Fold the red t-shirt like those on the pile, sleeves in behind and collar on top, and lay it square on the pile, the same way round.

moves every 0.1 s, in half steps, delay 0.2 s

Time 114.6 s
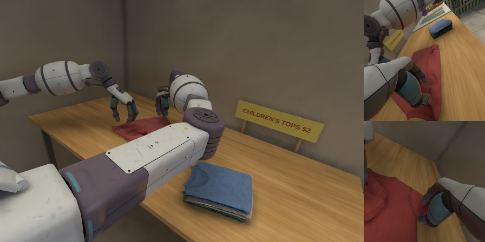C526 R486614497501600500450501587030t522533654i530583655m506583654e520566367 L438610468500600499401500516036t521470653i530414655m506414655e311581436

R533492471500528500500 L511490525500480500500
R535492468500530500500 L513490527500480500500
R537494466500534500500e540474458 L515490529500478500500
R539494464500536500500e536470462 L515490531502476500500
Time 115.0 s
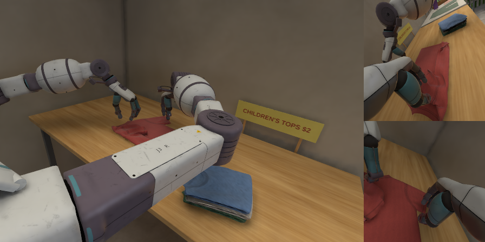C526 R492612491500600500469500595030t522533654i530583655m506583654e528563359 L440608473500600499400500502036t521470653i530414655m506414655e312579436

R541494464498536500500e534474458 L515492531502476500500
R541496464498536500500 L517494530500476500500
R539494466500536500500 L519494530500476500500
R537498466500536500500 L519496532502476502500
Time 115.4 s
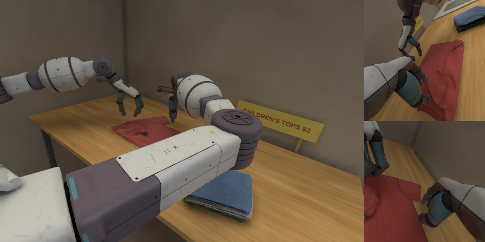C526 R501611484500600500496500600030t522533654i530583655m506583654e536558350 L443606480500600499401500484036t521470653i530414655m506414655e315578437

R535496466500536500500 L519498530502476502500
R531496469498534500500e514482479 L519498530502476500500e519488506
R529500473498532498500 L517498528502478500500
R524500478498530498500 L517498528502480500500
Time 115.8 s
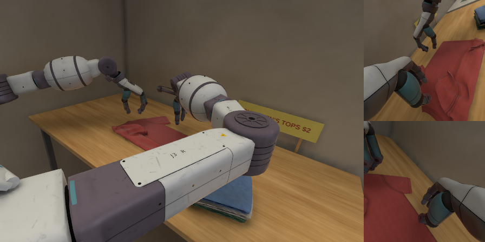C526 R508610476500600500523500597030t522533654i530583655m506583654e542556343 L448605486500600499406499466036t521470653i530414655m506414655e319576439

R522502478498530500500 L521502526500480500500
R522500480500528500500 L523502526500480500500
R522502480500528498500 L523502526502482500500
R520502480500528498500e502486496 L522502524502482500500
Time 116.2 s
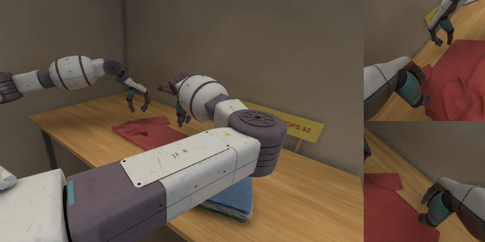C526 R514610471500600500545500589030t522533654i530583655m506583654e544553340 L452604492500600499412499452036t521470653i530414655m506414655e324575440

R518502480498526500500e502488496 L522504524502482500500
R516502482498526500500 L524504522502482500500
R516506482498526498500 L526506520502482500500
R518504482500524498500 L524506522502482500500
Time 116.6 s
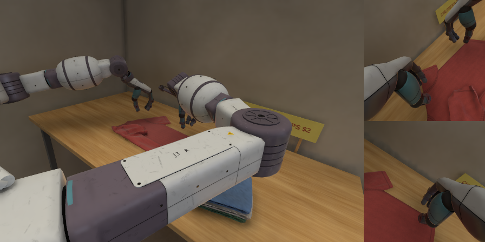C526 R518610466500600500562500579030t522533654i530583655m506583654e545552338 L457605498500600499420500441036t521470653i530414655m506414655e330574442

R516504482500524498500 L526506522502484500500e531492505
R517506484500524500500 L526504522502484500500
R515506486498524500500 L526506518500486500500
R515506486498522500500 L526510518500486502500
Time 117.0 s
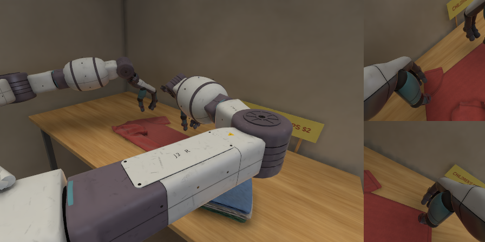C526 R522611463500600500575499566030t522533654i530583655m506583654e545552337 L462606502501600500428500431036t521470653i530414655m506414655e337574443

R511506487500520498500e496492504 L526508518502486500500
R511506487500520498500 L526508518502486500500
R509504487500520498500 L526506516502486500500
R509506489500520500500 L526508516502488500500
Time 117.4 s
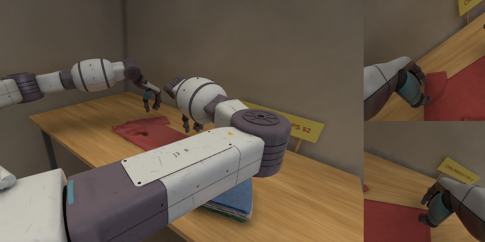C526 R525613460501600500585499552030t522533654i530583655m506583654e545552338 L468608506501600499436500423036t521470653i530414655m506414655e345573443

R511508489498518500500 L524508516502488500500
R509506491498518500500 L524508516502488500500
R507506491500516498500 L523508514502490500500
R507506491500516498500 L521508512500490500500
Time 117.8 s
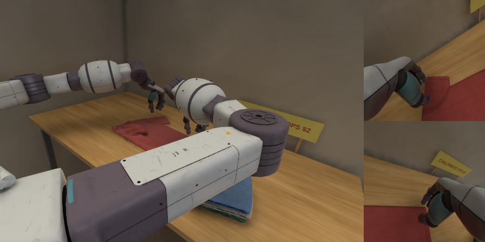C526 R527614457501600500592500540030t522533654i530583655m506583654e544552339 L473609510501600500443500418036t521470653i530414655m506414655e352573443

R507506491500514500500 L519508512500490500500
R505504493500514500500 L521508512502492500500
R505504493500512500500 L519508510502492500500
R504504496498510498500 L517508508502492500500
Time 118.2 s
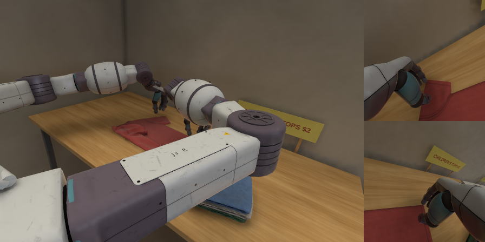C526 R528615455501600500596499529030t522533654i530583655m506583654e544553340 L478611513501600500450500414036t521470653i530414655m506414655e359574443

R504506496498510498500e496496504 L515506509502492502500
R504506496500510500500 L515506509500494500500e522492500
R504504496500510500500 L515506509500494500500
R502502496500508500500 L511502507
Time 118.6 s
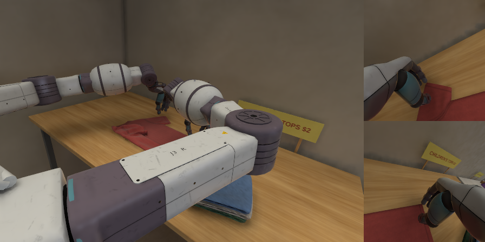C526 R529616454502600500598499521030t522533654i530583655m506583654e543554341 L481613514500600500455501411036t521470653i530414655m506414655e364574442

R500502498 L506504501
hold
hold
R498502504500502500500 L498504500
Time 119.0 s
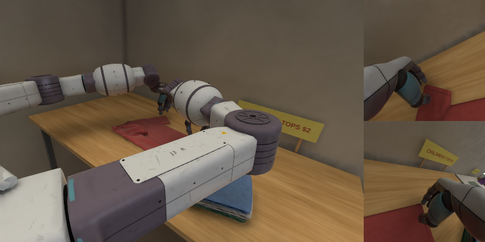C526 R529617453501600500599499516030t522533654i530583655m506583654e543554341 L483613516501600500457501410036t521470653i530414655m506414655e368573442

R499504506 L498506500
R497508508500504500500 L496510500500502500500
R497508508500506500500 L496512500
R495510509 L496514500502502500500
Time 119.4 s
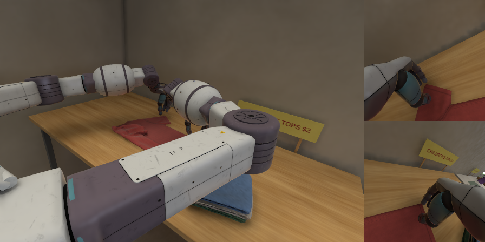C526 R529617454501600500599499515030t522533654i530583655m506583654e542554342 L483614516501600501456501410036t521470653i530414655m506414655e367573442

R497512508500504500500 L496514498502504500500
R499514506 L496516500
R498514502 L498516502
R498514500 L498516500
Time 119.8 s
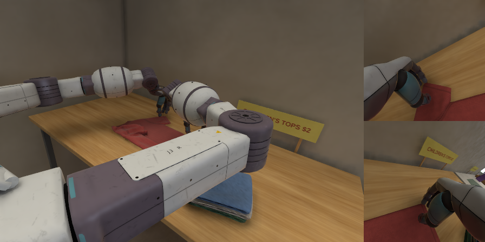C526 R529620456501600500599499511030t522533654i530583655m506583654e540556345 L482617515501600502454502411036t521470653i530414655m506414655e366575442

R500512500 L500516498
R500510500 L500516500
R500510500 L500514500
R500510500 L500512500
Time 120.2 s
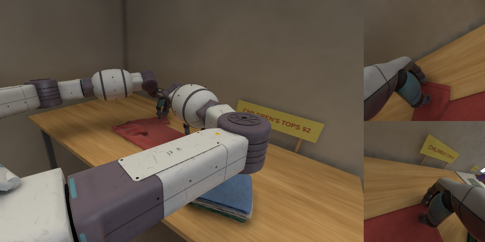C526 R528622456501600500599499511030t522533654i530583655m506583654e540557346 L482621516501600502454502411036t521470653i530414655m506414655e365577442

R500508500 L500508500
L500504500
hold
hold
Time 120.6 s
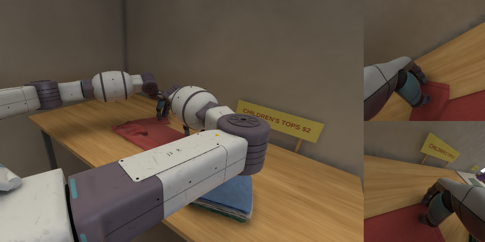C526 R528624456501600500599499512030t522533654i530583655m506583654e540558346 L482623516501600502454502411036t521470653i530414655m506414655e365578442

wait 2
R500504500 L500504500
R500506500 L500506500
R500508500 L500508500
R500508500 L500508500
R500508500 L500510500
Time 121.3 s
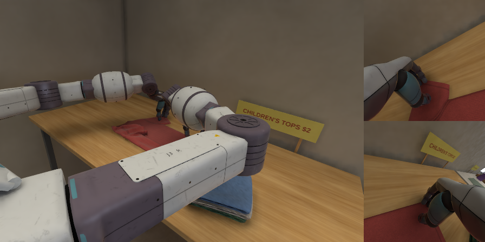C526 R528625456501600500599499511030t522533654i530583655m506583654e540559346 L482623516501600502454502411036t521470653i530414655m506414655e365579442

R500508500
R502510500 L500510502
hold
Rt499499500 Li500499500
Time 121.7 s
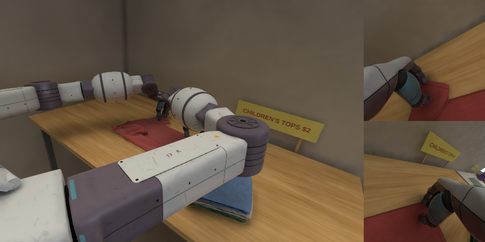C526 R528625456501600500599499511029t522533653i530583655m506583654e540559346 L482624516501600502454502411036t521470653i530414655m506414655e365579442

R500508502
hold
L500512502
R502508500
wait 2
Rt499499500
Rt499501500i500498500m500499500 L500512500t500498500i500502500m500502500
R498508500t500505500i500495500m500495500 L498510498t500495500i500505500m500505500
R494510501 L497510494m500505500
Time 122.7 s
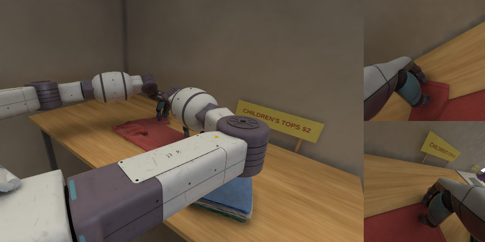C526 R528626456501600500599499511030t522533653i530583655m506583654e540560346 L482624516501600501454502411036t522470653i530414655m506414655e366579441

R494510501498500500500t500505500i500495500m500495500 L495512494t500495500i500505500m500505500
R494508501t500504500i500495500m500495500 L495512494t500496500i500505500m500505500
R496508500t500504500i500495500m500495500 L497512494t500497500i500505500m500505500
R496510498500500500500t500504500i500494500m500495500 L497512494t500497500i500506500m500505500
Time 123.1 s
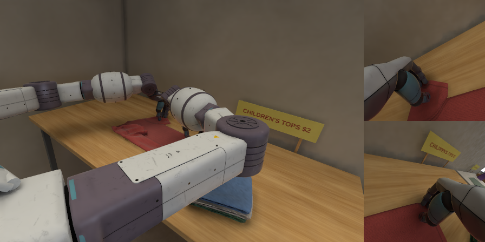C526 R527626456501600500599499511020t522538653i530578655m506578654e540560346 L481624514501600502454502411026t521465653i530419655m506419655e364579442

R496508498t500504500i500494500m500495500 L497512494t500497500i500506500m500505500
R496508500t499504500i500494500m500495500 L497512494t500497500i500506500m500505500
R496508500t499504500i500494500m500495500 L498512496t500497501i500506500m500505500
R496508500t499504500i500494500m500495500 L498512496t500497501i500506500m500505500
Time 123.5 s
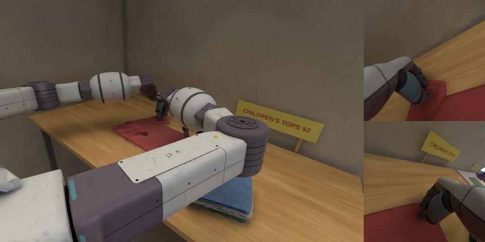C526 R526626456501600500599499511009t522542653i530571655m506572654e540560346 L481624513501600502454502411015t522460653i530425655m506425655e363580442

Rt500504500i500493499m500495500 L497512494t500496501i500506500m500506500
Rt500504500m500495500 Lt500495500i500507500m500506500
R500510502t500505500m500495500 L498512498t500495500i500507499m500506500
Rt500505498i499494498m500499499 Lt500494500i500506499m500506500
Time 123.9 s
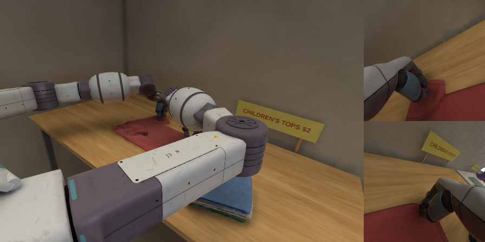C526 R525626456501600500599499511000t522546653i530565655m506566654e539560346 L480624512501600502454502411003t522455654i530432655m506431655e362580442

Rt501516495i499486495m500496498 Lt500493500i500504499
R502508500t503526490i498479492m500493496 Lt500492497i499509497m500503498
Rt504529488i498477490m501492496 Lt501480493i499516494m501507496
Ri497481491 Lt503471488i498523491m501511495
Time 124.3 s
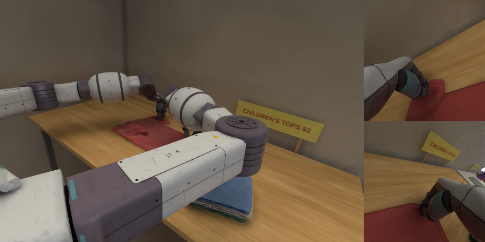C526 R525626456500600500599500511000t521548653i530564655m506562654e539560346 L480623512501600502454502411000t522452655i530434656m506437656e361580442

R502506502i495482492 Lt503468487i498524490m501511495
R502508502
L500510500
hold
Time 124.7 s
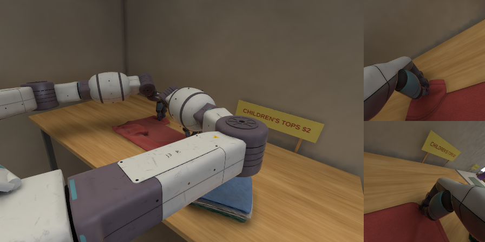C526 R525626456501600500599499511000t520553652i529562655m507560653e539560346 L480624512501600502454502411000t522452654i533437655m505439655e361580442

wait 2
R502506502 L500508502
R502504502502500500500 L500504500500500500500
R500502500 L498500500502500498500
R500498498504500498500 L498496498
R500496498504500498500 L498490496504500498500
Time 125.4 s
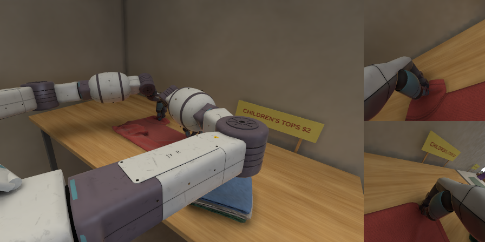C526 R525626456501600501599499511000t520553652i530562655m507560653e539560346 L480623512501600502454502411000t521452654i532437655m505440655e361580442

R498494498504498498500 L498484496504500498500
R498492496506498495500 L495482494504500498500
R498490496508498495500m500494497 L495480492506500495500
R495490494508498495500 L493480491506500495500
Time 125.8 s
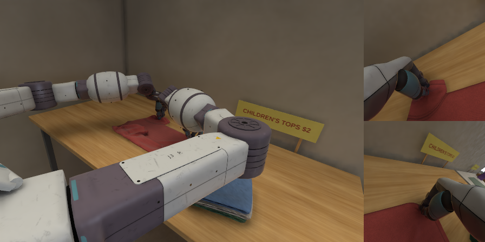C526 R525625455503600503599497512000t520553652i530562655m507560653e540560345 L479621511503600504454505411000t521452654i532437655m505440655e359580442

R495490494508498495500 L491478489508500495500
R495490492507498493500 L488472485508500495500
R495490490509496493500i499480491 L484468479509500493500e462492502
R493488489511494493500 L479464474511500491500e452490501
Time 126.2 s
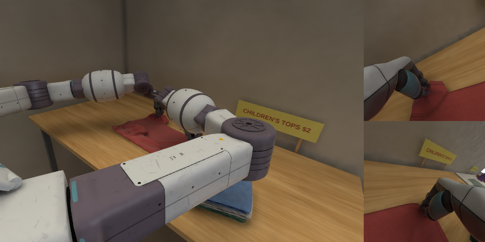C526 R524623454507599509599492513000t519553652i530562655m506559653e542559343 L478616509506599510455511412000t521452654i532437655m505440655e354579442

R493488487511494491500 L477462468511502491500
R490490485511492489500t503507498i500494497m500501500 L474466464513502491500
R490492485513492489500i501494497e512492481 L472472463513500491500
R488490483515492488500t503509497 L470476459513502491500
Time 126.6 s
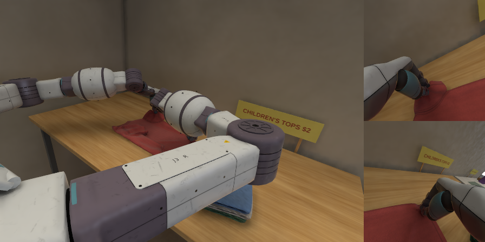C526 R523620452513598518597484516000t519553652i529563655m506560653e544558339 L474608503513598518455522413000t521452654i532437655m505440655e345578443

R488488481515492486500t503510496i500491496 L467476453515504490500
R486494479515494486500t502505497i500495497m499501500 L463482451517504490500e437508488
R486496479513494489500t501497499i500499499m499503501 L463490451517504490500e438508486
R488500479511494489500t501496500i500499500m499503502 L465500455515502490500
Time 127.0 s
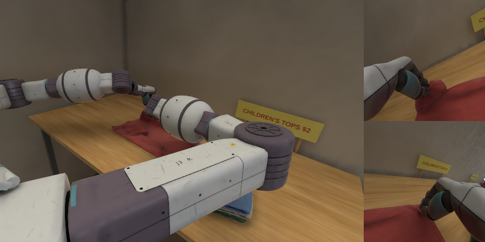C526 R521617449521593529594473520000t520554651i531564655m506561653e547557335 L467603494521593529456535418000t521452654i532437655m505440655e332580441

R490504481511494487500t500497501i500500501 L467510455513502491500
R490508483511494489500 L470518457513502493500
R488508483509494491500 L472522459513502493500
R488508485507494491500t502510497i499493497m501497498e503500494 L474526462513502493500e460522482
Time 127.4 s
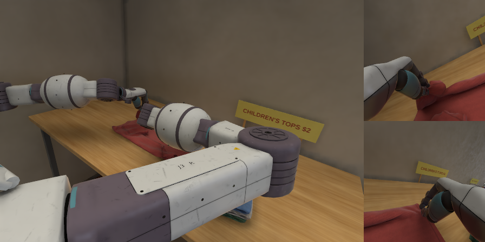C526 R518617445528588538590462522000t519551651i531565655m505564655e549558331 L460603485528588539458548423000t521452654i532437655m505440655e319583438

R490508485507496491500t503520492i499486493m501493496 L475526466511502493500e462520482
R493508487507496491500t504521491i499486493m501492496 L479528470509502493500e470522483
R493510489505496493500t503512495i499492496m501496498 L482530476509500493500
R493510489505496493500t501504498i498497499m501499499 L484532478510500495500
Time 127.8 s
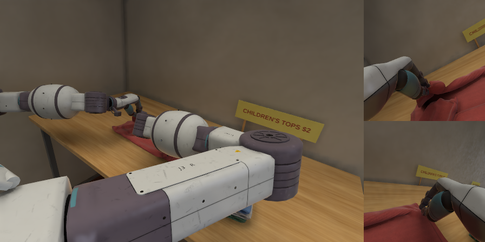C526 R516618442532584545587455522000t519554651i532562654m505563654e550559330 L454607477533582547460557429000t521452654i532437655m505440655e310589434

R495510490505498493500t500496501i498502501m500501501 L484532479508500495500
R495510490505498493500t500496501i499502501m500501501 L486532483506502495500
R493510493504498496500 L488530483506502497500
R495508494504498496500 L490528485506500497500e487514489
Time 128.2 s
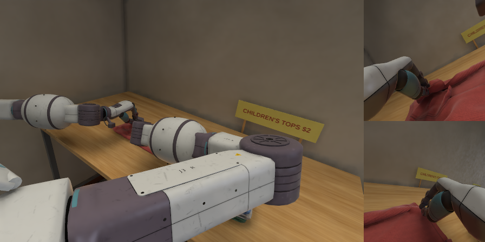C526 R515620440535580549584450523000t519552651i531565655m505564654e550561329 L451614473537577552462563433000t521452654i532437655m505440655e305594430

R497508494504498496500t501503499i500497499m500498499 L493526489506500497500
R497506494t502514495i500490496m500495497 L493524493504500498500
R498506496502500498500t503523490i499484493m501492496 L493522495502500498500
Rt502516493i499489495m501494497 L496512496
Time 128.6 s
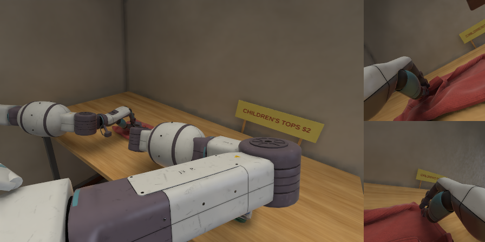C526 R514622439537578551581447523000t520551651i531564655m505563654e550562329 L449620470539574555463567436000t521452654i532438655m505440655e302598428

Rt501507497i498495498m501497499 Li497521491
Rt500499500i498501500m500500499
Rt500495501i499504501m500501500
hold
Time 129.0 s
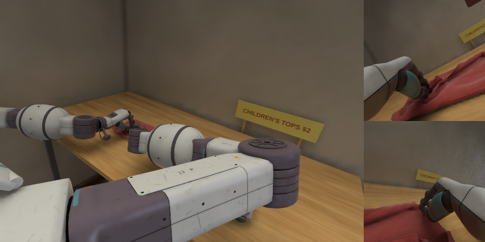C526 R514622438537577552581446522000t519554650i533562654m506563654e550563329 L448622470539574555463568436000t521452654i530437655m505440655e301600426

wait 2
Rt500507498i499494498m500497499
Rt502518494i498487495m500494497
Rt503523490i498484493m501492496
Rt502516493i498489495m501494497
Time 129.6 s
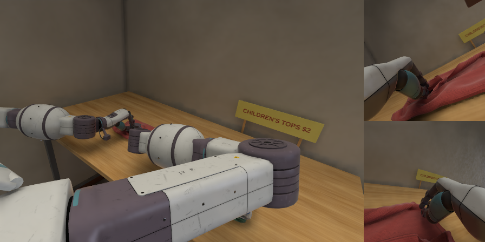C526 R514622438537577552581446522000t520551650i532565654m506563654e550563329 L448622470539574555463567436000t520452654i529437655m505440655e301600426

Rt501507497i498495498m500497499
Rt500499500i497501500m500499500
Rt500495501i500503501m500501500
R500496502496500498500t500491502i500507502m500505501
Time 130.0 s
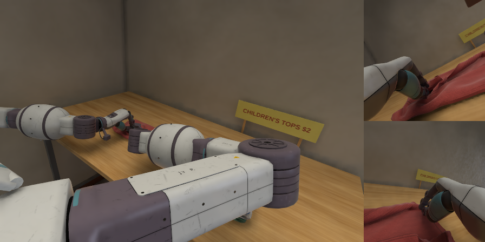C526 R514622438537577552581446522000t519555649i533561653m506563654e550563329 L448622470539574555463567436000t520452654i529437655m505440655e301600426

R498492502490502499500t500483502i501515502m499513501
R498490504486504499500t500479502i501519502m500516500e493478515
R498488504484504498500t501483501i499518501m500514500
R499486506484504498500t501491500i498510499m500511500
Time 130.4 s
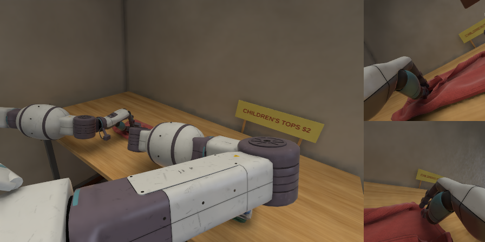C526 R514622438538579549581446524004t519545651i532570655m505569655e550562330 L448622470539574555463567436000t520452654i529437655m505439655e301600426

R499484506482504498500t501497501
R499486506480504498500t501500501m500503500
R499484506478504496500i499500500
R497484508476504496500t501501500
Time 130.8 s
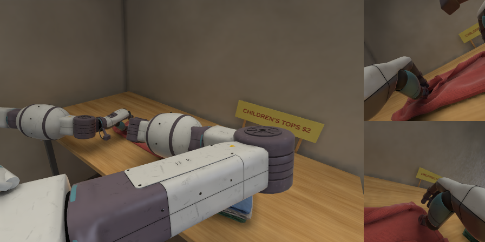C526 R514619439540583538581448528036t520529652i531586655m505585655e548558334 L448622470539574555463567436000t520452654i529437655m505439655e301600426

R497482510476504496500e482472526
R497484510476502496500t501501500i500499499m501500500e482470524
R497484510476500496500
R497484508478500498500i500499500
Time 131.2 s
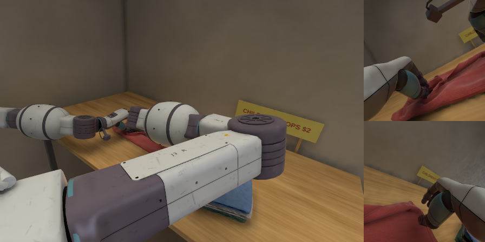C526 R513616440543588522581452534036t521530653i530586655m505585655e544553339 L448622470539574555463567436000t520452654i529437655m505439655e301600426

R497486510480498498500
R499488510482494500500
R499490510484490504500
R499494508489486507500
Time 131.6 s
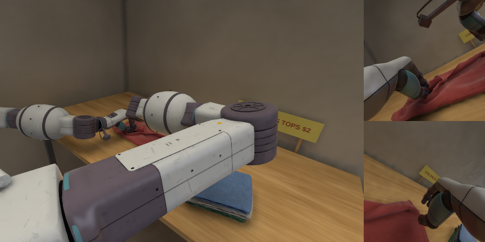C526 R513613441544589507580457542035t521530653i530585655m506585655e541549343 L448622470539574555463567436000t520452654i529437655m505439655e301600426

R499496510493484509500e510488483
R499498512495482513500e516492476
R497496514493478515500e516492474
R498498516492476517500
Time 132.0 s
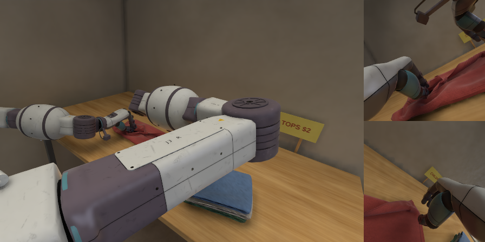C526 R512612443540592502577465553035t521530653i530585655m506585655e541546342 L448622470539574555463567436000t520452654i529437655m505439655e301600426

R498494518492476517500 L500498500502500500500
R496502519490474519500
R494498525490474521500
R497498526488474523500
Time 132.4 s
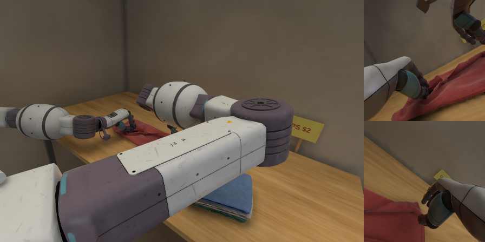C526 R511611447529596502570477567035t521530653i530585655m506585655e545545337 L448622470539573555463568436000t520452654i529437655m505439655e301600426

R497498526488472523500
R497498528486472521500
R495500529484474520500e497502506
R495500529484476520500e491500515
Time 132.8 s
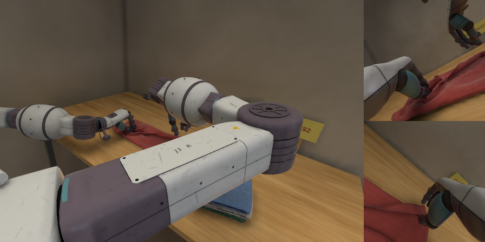C526 R510611452514599497558494582035t521530653i530585655m506585655e547546334 L448622470539573555463568436000t520452654i529437655m505439655e301600426

R495500529484476520500
R497498528484478518500
R499500526483478516500
R496500524483480514500
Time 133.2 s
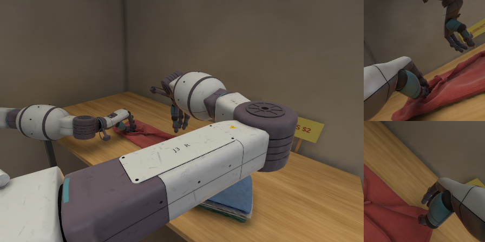C526 R508611458501599486541513591035t521530653i530585655m506585655e545547337 L448622470539573556463568436000t520452654i529437655m505439655e301600426

R498502522483484512500
R498502520483486508500
R500502518484486506500
R501502514486488503500
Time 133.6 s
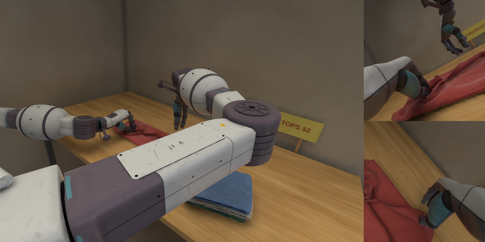C526 R507611462494596472525528593035t521530653i530585655m506585655e540550344 L448622470539573556463568436000t520452654i529437655m505439655e301600426

R503504512488492503500
R505506510488492501500
R503512508488492501500
R503516508488494501500e476500524
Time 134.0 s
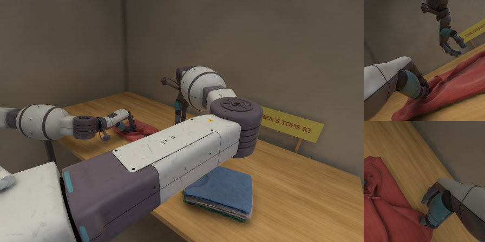C526 R507611465493592462515539591035t521530653i530585655m506585655e535551351 L448622470539573556463568436000t520452654i529437655m505439655e301600426

R501516508490494501500
R503514508492494499500
R502516504494496499500
R502516504496498500500
